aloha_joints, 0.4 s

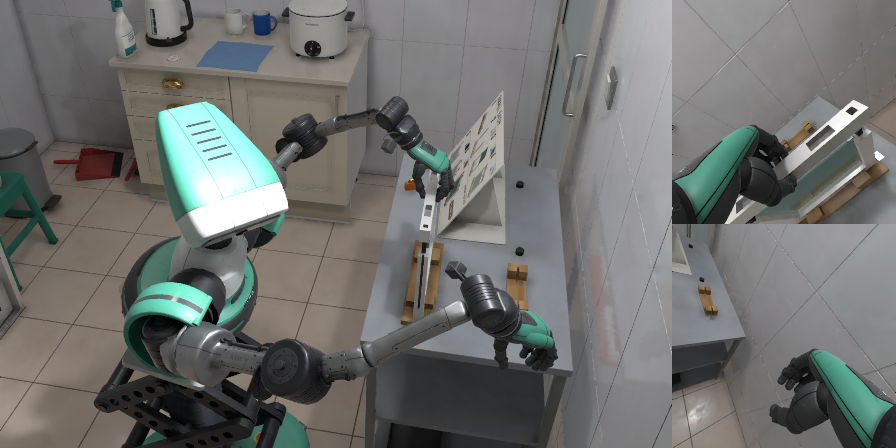R joints 116 23 -58 42 -99 87 163, 700 -182 1118, 0 0 -100, 80 60 0, 30, tips 15 25 125, 21 69 125, 4 69 126, -13 70 121, -27 72 109. L joints 114 80 -67 111 88 -86 26, 499 341 1070, 1 -1 -100, -100 9 -1, 19, tips 16 -31 124, 20 -66 125, 4 -65 124, -13 -63 122, -27 -64 109. Torso joints 161. Base. Camera 581 -1043 2049, -17 77 -61, 98 21 -1
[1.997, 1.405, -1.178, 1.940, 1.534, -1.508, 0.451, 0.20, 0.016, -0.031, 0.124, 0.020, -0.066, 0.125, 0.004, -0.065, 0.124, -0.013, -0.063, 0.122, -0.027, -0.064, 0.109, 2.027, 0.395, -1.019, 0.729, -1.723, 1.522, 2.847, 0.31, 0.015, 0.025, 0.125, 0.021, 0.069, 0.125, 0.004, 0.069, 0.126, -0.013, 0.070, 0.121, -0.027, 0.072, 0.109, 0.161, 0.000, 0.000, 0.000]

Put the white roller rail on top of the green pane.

[1.976, 1.425, -1.185, 1.963, 1.527, -1.480, 0.455, 0.04, 0.016, -0.049, 0.118, 0.020, -0.054, 0.121, 0.004, -0.063, 0.124, -0.012, -0.060, 0.121, -0.027, -0.064, 0.109, 2.027, 0.396, -1.019, 0.731, -1.723, 1.523, 2.848, 0.31, 0.015, 0.025, 0.125, 0.021, 0.069, 0.126, 0.004, 0.069, 0.126, -0.013, 0.069, 0.121, -0.027, 0.072, 0.109, 0.161, 0.000, 0.000, 0.000]
